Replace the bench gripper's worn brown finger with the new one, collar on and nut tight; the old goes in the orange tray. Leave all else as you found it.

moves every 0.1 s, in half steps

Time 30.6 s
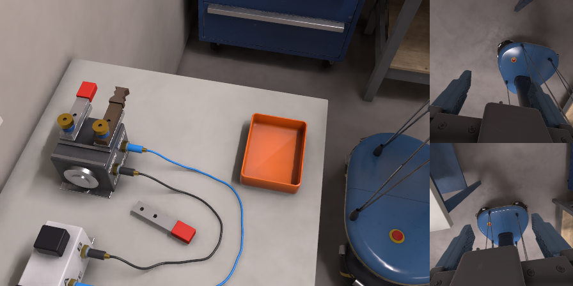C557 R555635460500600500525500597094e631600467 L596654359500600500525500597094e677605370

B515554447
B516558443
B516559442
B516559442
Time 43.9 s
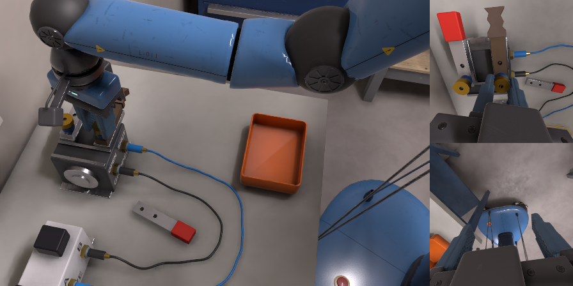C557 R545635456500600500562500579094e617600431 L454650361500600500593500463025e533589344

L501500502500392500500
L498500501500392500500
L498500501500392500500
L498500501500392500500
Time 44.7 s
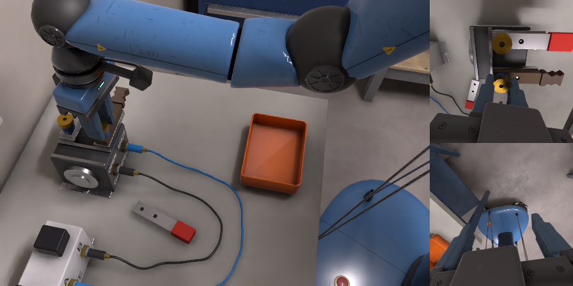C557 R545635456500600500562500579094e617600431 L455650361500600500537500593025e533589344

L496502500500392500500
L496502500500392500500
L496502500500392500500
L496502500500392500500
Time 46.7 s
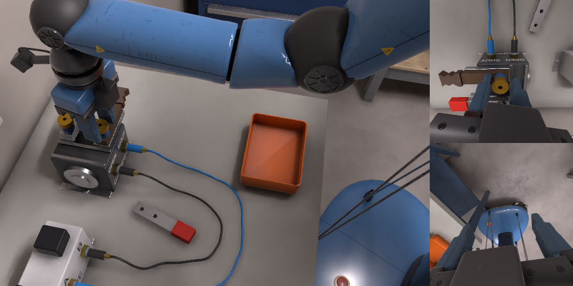C557 R545635456500600500562500579094e617600431 L454650361500600500459500409033e533589344

L500500500500588500500
L500500500500604500500
L500498500500608500500
L500498500500608500500
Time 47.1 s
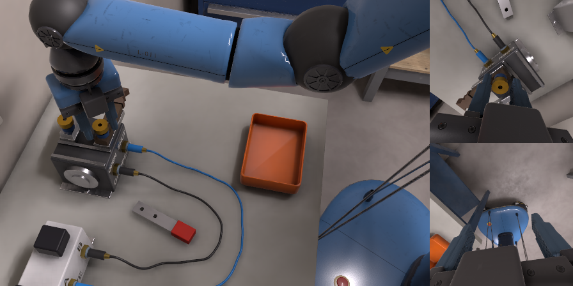C557 R545635456500600500562500579094e617600431 L454650361500600500412500453033e532589344

L500500500500608500500
L502500499500608500500
L502498499500608500500
L500500500500608500500
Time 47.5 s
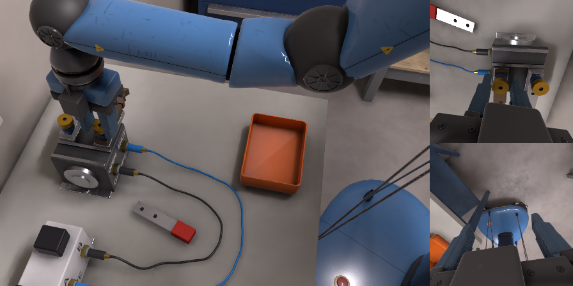C557 R545635456500600500562500579094e617600431 L454650361500600500410500544033e532589344

L500500500500608500500
L500500500500608500500
L500500500500608500500
L502498499500608500500
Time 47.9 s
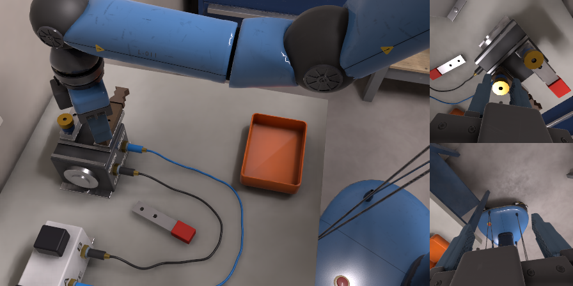C557 R545635456500600500562500579094e617600431 L454650361500600500472500596033e532589344

L502498499500608500500
L500500500500608500500
L500500500500608500500
L500498500500608500500
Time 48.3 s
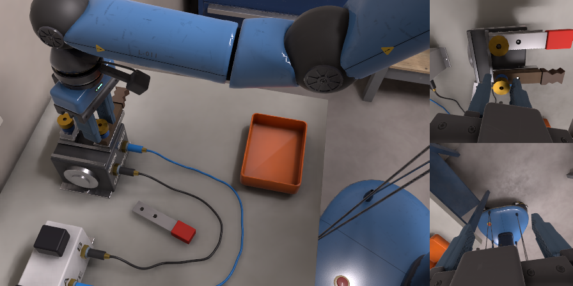C557 R545635456500600500562500579094e617600431 L454650361500600500544500590033e533589344

L500500500500608500500
L500500500500608500500
L502500499500608500500
L502498499500608500500
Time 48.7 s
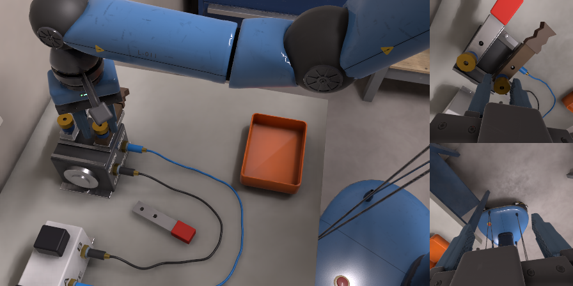C557 R545635456500600500562500579094e617600431 L454650361500600500599500517033e532589344

L500498500500608500500
L500500500500608500500
L500500500500608500500
L500500500500608500500
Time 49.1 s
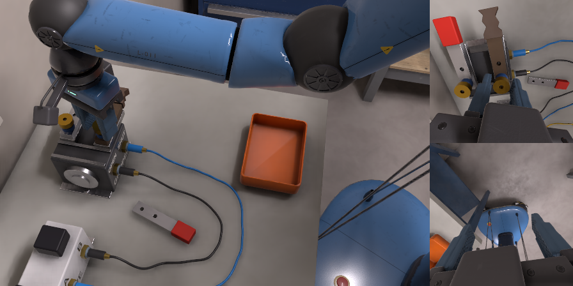C557 R545635456500600500562500579094e617600431 L454650361500600500579500438033e532589344

L500498500500608500500
L502498499501608502500
L500498500501600502500
L500500500500562500500
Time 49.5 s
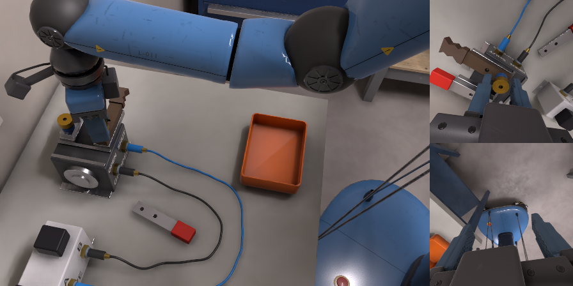C557 R545635456500600500562500579094e617600431 L454650361500600500509500400033e533589344

hold
L502500499500502500500
L502500499500500500467
hold
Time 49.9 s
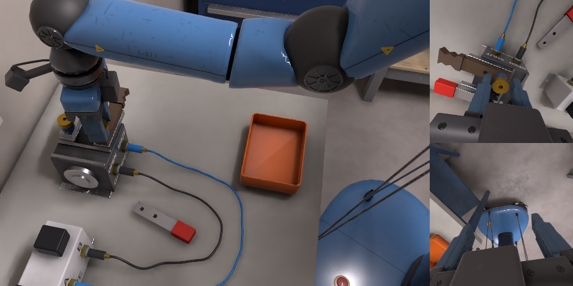C557 R545635456500600500562500579094e617600431 L454650361500600500500500400033e533589344

hold
hold
hold
L500498500
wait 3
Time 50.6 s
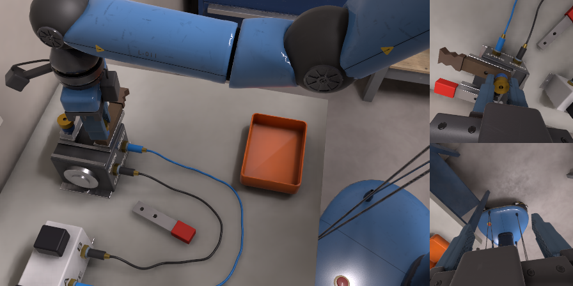C557 R545635456500600500562500579094e617600431 L454650361500600500500500400024e533589344

hold
hold
L500496500
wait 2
L500496500498454501500
L500496500498408501500
L500496500500394500500
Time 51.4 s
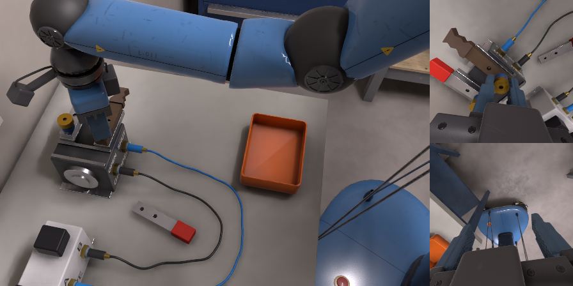C557 R545635456500600500562500579094e617600431 L454650361500600500535500406024e533589344

L500496500500392500500
L500496500500390500500
L501496502500392500500
L501498502500392500500
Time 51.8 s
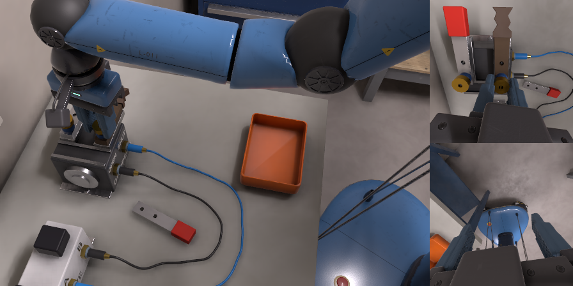C557 R545635456500600500562500579094e617600431 L454650361500600500596500473024e533589344

L501498502500392500500
L499498503500392500500
L498498501500392500500
L498498501500392500500
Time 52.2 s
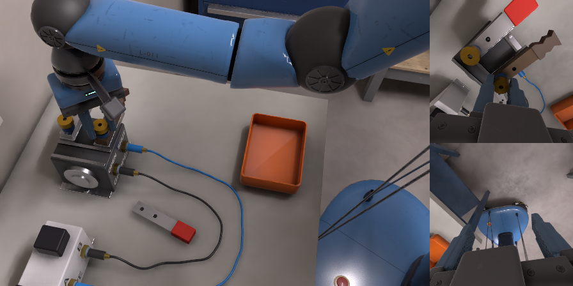C557 R545635456500600500562500579094e617600431 L455650361500600500585500553024e533589344

L498498501500392500500
L498498501500392500500
L498498501500392500500
L498498501500392500500
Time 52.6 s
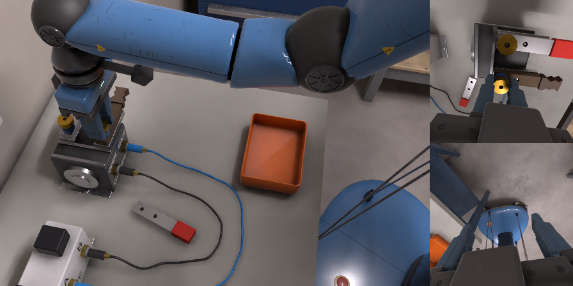C557 R545635456500600500562500579094e617600431 L455650361500600500527500596024e533589344

L498498501500392500500
L498498501500392500500
L498498501500392500500
L498498501500392500500
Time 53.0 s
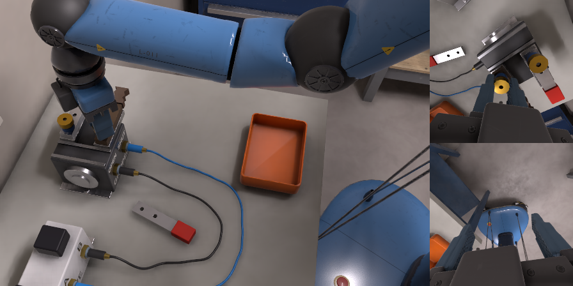C557 R545635456500600500562500579094e617600431 L455650361500600500438500579024e533589344

L497498499500392500500
L497498499500392500500
L497498499500392500500
L497498499500392500500
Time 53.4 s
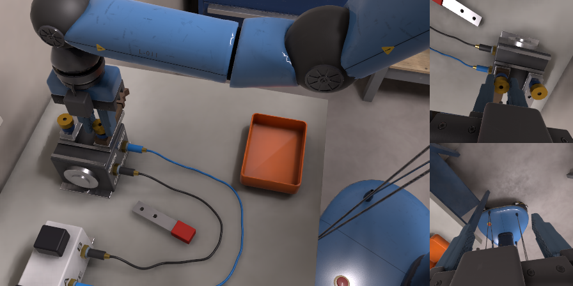C557 R545635456500600500562500579094e617600431 L455650361500600500400500507024e533589344

L499498498500392500500
L499498498500390500500
L499498498500392500500
L500498500500392500500
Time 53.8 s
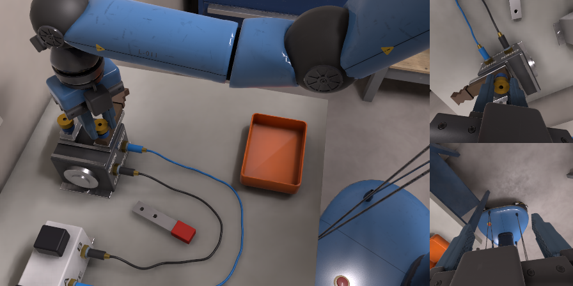C557 R545635456500600500562500579094e617600431 L454650361500600500428500431024e533589344

L500498500500398500515
L500498500500438500509
L500498500500480500500
L502500499
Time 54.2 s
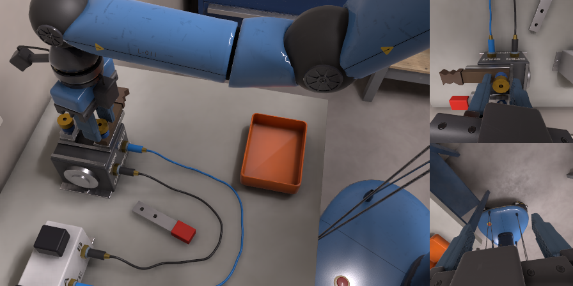C557 R545635456500600500562500579094e617600431 L454650361500600500460500408033e532589344

hold
hold
L500500500500508500500
L500500500500546500500
L502498499500588500500
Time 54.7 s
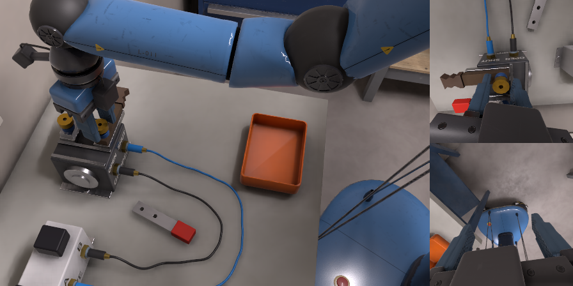C557 R545635456500600500562500579094e617600431 L454650361500600500453500412033e532589344

L502498499500606500500
L500500500500608500500
L500500500500608500500
L500500500500608500500
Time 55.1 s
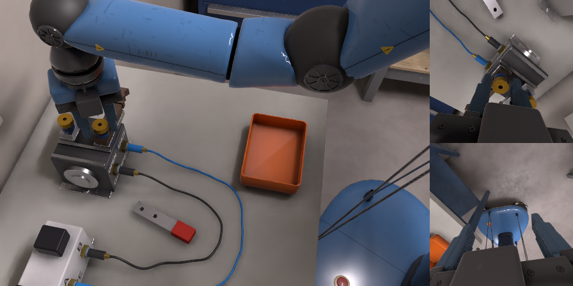C557 R545635456500600500562500579094e617600431 L454650361500600500404500473033e533589344

L500500500500608500500
L500498500500608500500
L502498499500608500500
L502500499500608500500
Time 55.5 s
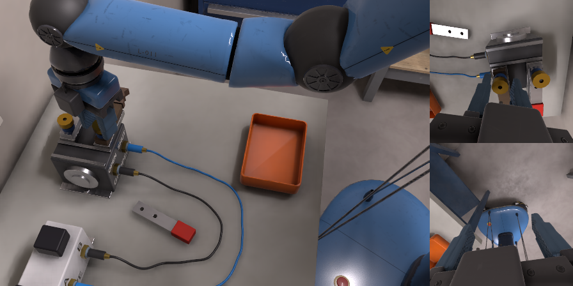C557 R545635456500600500562500579094e617600431 L454650361500600500415500553033e533589344

L502500499500608500500
L500498500500608500500
L500498500500608500500
L500500500500608500500
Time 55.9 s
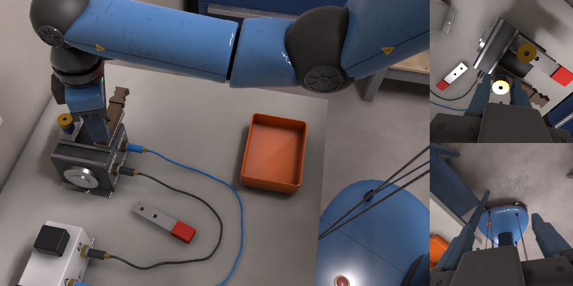C557 R545635456500600500562500579094e617600431 L454650361500600500493500600033e533589344

L500500500500608500500
L500500500500608500500
L500498500500608500500
L502498499500608500500
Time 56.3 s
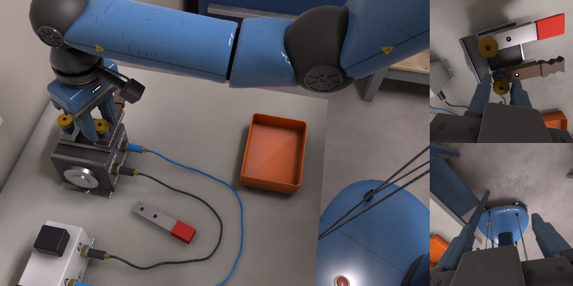C557 R545635456500600500562500579094e617600431 L454650361500600500562500579033e532589344

L502500499500608500500
L500500500500608500500
L500498500500608500500
L500500500500608500500
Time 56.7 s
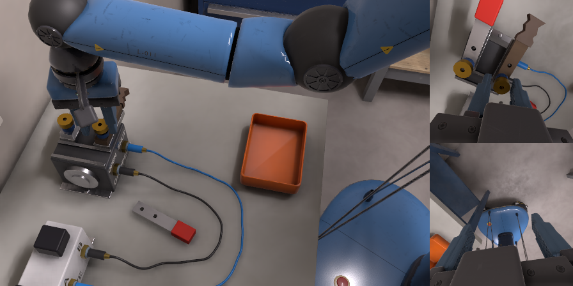C557 R545635456500600500562500579094e617600431 L454650361500600500600500496033e532589344

L500500500500608500500
L500498500501608502500
L502498499501608502500
L502500499500608500500
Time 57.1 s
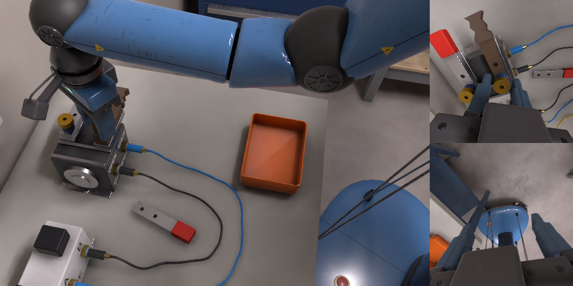C557 R545635456500600500562500579094e617600431 L454650361500600500572500430033e533589344

L500500500500608500500
L500500500500600500500
L500500500500562500500
hold
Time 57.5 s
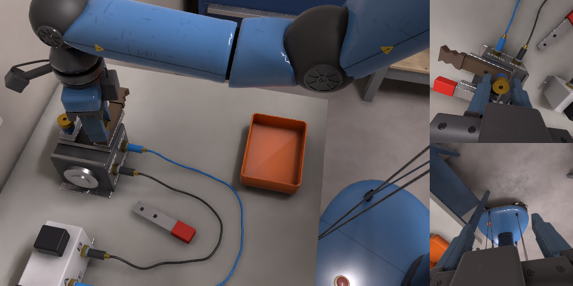C557 R545635456500600500562500579094e617600431 L454650361500600500504500400033e532589344

hold
L502498499500500500467
hold
hold
L500500500
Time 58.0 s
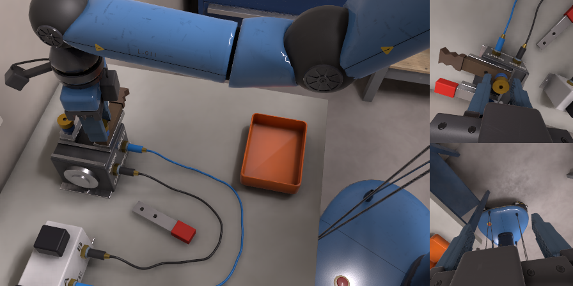C557 R545635456500600500562500579094e617600431 L454650361500600500500500400033e532589344

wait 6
L500500500
L500502500
hold
hold
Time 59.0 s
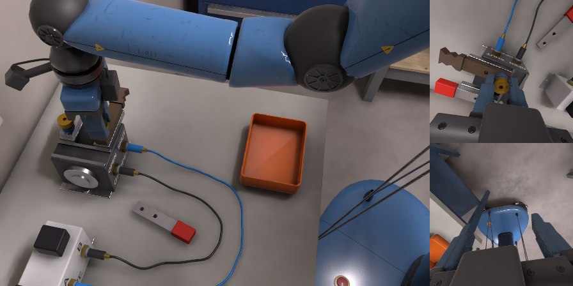C557 R545635456500600500562500579094e617600431 L454650361500600500500500400024e532589344

L500502500500454500500
L500502500500406500500
L500502500500392500500
L500502500500392500500
